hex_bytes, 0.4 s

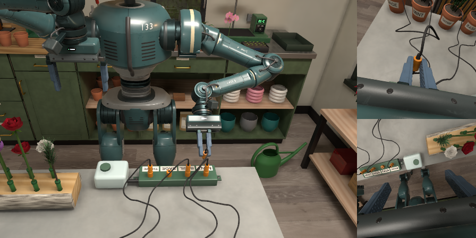R -239 333 630, 0 100 0, -100 0 -6, 110. L 107 567 651, 5 59 -81, -100 -1 -7, 14. Base. Camera 1562, 2 56 83, 100 -4 0

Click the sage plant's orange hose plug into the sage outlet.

80080080080080080000068EBA474B805B7C7F8FF6800800800
